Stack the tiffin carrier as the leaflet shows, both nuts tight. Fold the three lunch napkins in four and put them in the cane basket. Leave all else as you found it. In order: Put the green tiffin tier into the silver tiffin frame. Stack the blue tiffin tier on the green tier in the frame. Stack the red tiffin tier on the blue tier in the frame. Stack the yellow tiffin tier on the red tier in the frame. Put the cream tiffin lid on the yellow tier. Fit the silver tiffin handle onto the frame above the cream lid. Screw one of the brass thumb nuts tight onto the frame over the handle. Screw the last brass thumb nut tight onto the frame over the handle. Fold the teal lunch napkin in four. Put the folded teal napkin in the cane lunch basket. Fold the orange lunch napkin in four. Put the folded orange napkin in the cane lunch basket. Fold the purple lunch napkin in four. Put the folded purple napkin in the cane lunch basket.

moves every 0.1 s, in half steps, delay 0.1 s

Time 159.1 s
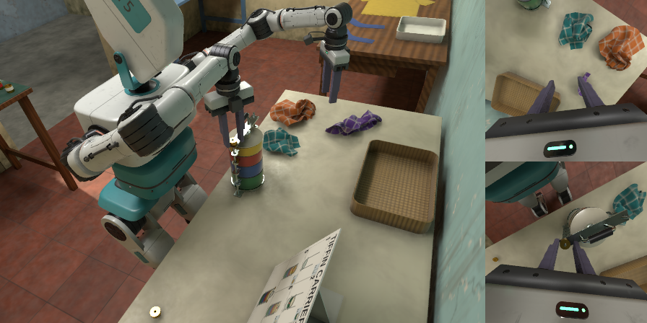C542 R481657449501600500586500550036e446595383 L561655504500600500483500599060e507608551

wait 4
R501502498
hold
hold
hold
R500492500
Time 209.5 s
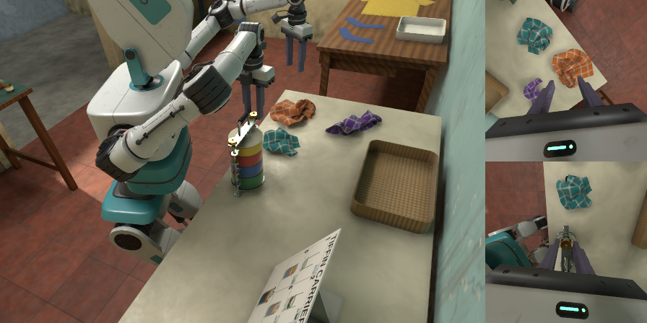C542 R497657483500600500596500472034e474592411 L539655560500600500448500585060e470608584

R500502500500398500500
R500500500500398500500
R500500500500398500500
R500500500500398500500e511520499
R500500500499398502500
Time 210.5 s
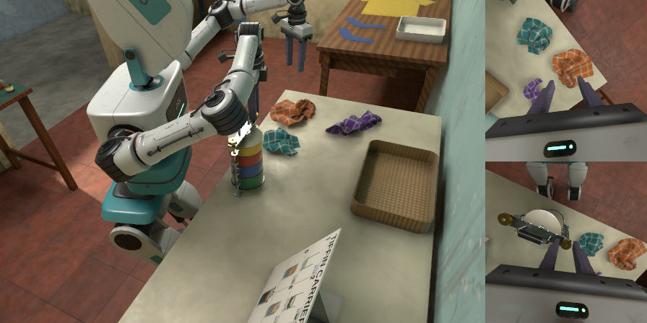C542 R497657483500600500499500600034e482606411 L539655560500600500448500585060e470608584

R501502498500406500500e498492499
R500500500500442500500
R500500500500480500500
hold
R500500500500500500466
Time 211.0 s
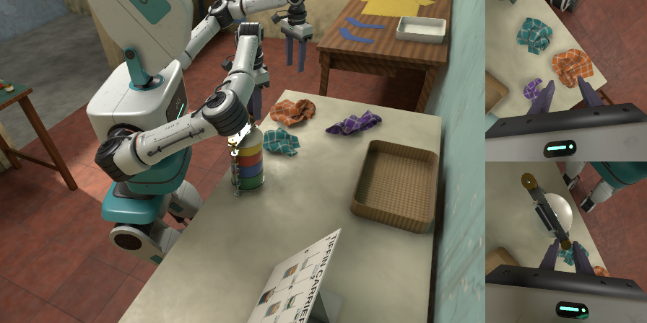C542 R497657483500600500454500589034e482605411 L539655560500600500448500585060e470608584

hold
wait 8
R500502500
hold
hold
R500502500500546500500
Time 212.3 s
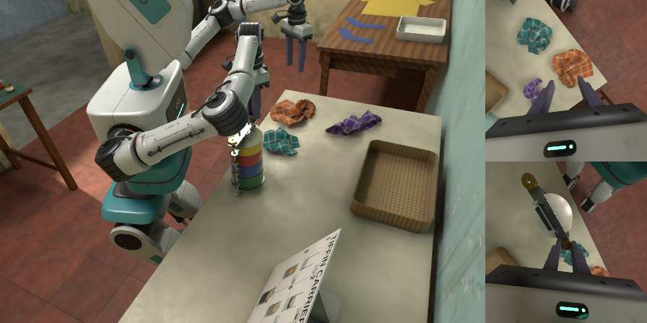C542 R497657483500600500454500589024e482605411 L539655560500600500448500585060e470608584

R500502500498584499500e489478501
R500502500498560499500
R500502500500522500500
R500502500500504500500
hold
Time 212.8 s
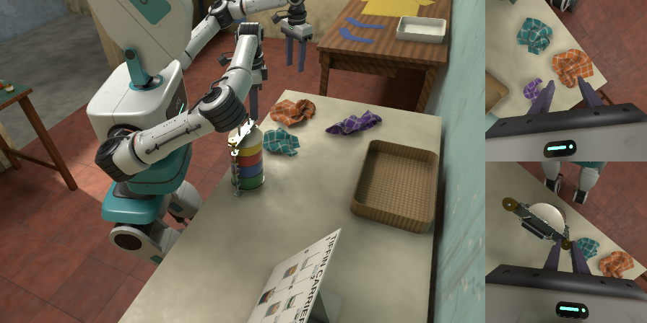C542 R497657482500600500495500600024e481602410 L539655560500600500448500585060e470608584

R500502500500506500500
R500502500500544500500
R500502500500576500500
R500502500500556500500
R500502500500522500500
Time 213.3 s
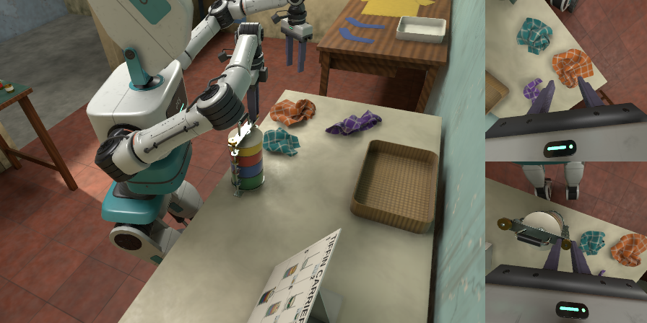C542 R497657482500600500533500595024e480600410 L539655560500600500448500585060e470608584

hold
hold
R500502500500544500500
R500502500500582500500e487476502
R500502500500558500500
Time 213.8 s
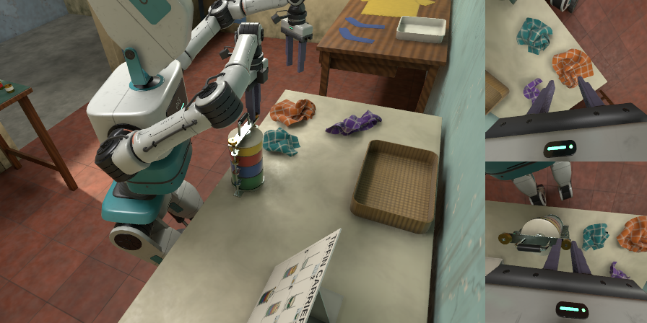C542 R497657482500600500562500578024e478598410 L539655560500600500448500585060e470608584

R500502500500520500500
hold
hold
R500502500500544500500
R500502500500582500500
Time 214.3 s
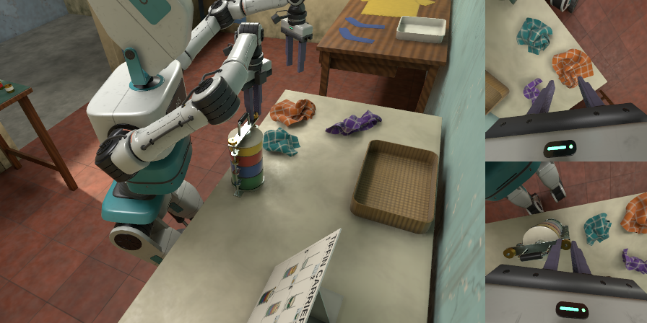C542 R497657482500600500584500555024e477596410 L539655560500600500448500585060e470608584

R500502500498560499500
hold
R500502500500504500500
R500502500500500500500
R500502500500506500500
